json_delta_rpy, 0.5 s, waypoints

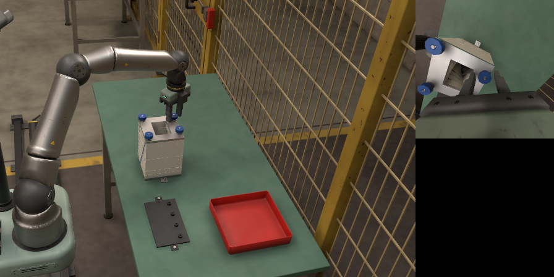R 536 292 202, 0 0 -100, 84 54 0, 42. Base. Camera 104 -1162 1281, 29 74 -61, 95 -30 10

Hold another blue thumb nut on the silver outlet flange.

{"arm": {"position": {"x": -14.1, "y": -8.2, "z": 62.7}, "grip": 0.73}, "base": {"forward": 0.0, "left": -0.1, "turn_left": 0.0}}
